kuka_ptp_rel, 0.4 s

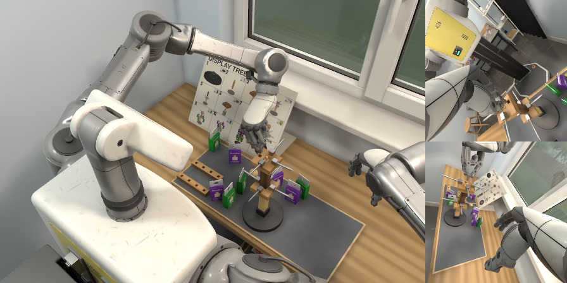R joints 51 77 -47 129 80 -56 14, 568 -244 353, 0 0 -100, 64 77 0, 82, tips 11 2 134, 26 99 135, 7 100 135, -11 43 71. L joints 93 43 -102 80 -36 84 33, 538 54 342, -1 -30 -95, 100 0 -1, 2, tips 16 -37 134, 17 -62 136, 7 -49 68, -11 -47 60. Torso joints 863. Base. Camera -141 -380 1192, 51 47 -72, 63 -77 -5

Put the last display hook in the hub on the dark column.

R: PTP_REL {A1 0.02, A2 -0.02, A3 -0.01, A4 0.03, A5 -0.03, A6 -0.03, A7 0.05}
L: PTP_REL {A1 -0.51, A2 -0.58, A3 -0.36, A4 0.28, A5 -1.58, A6 -0.61, A7 -0.99}
L: GRIP(0.0)
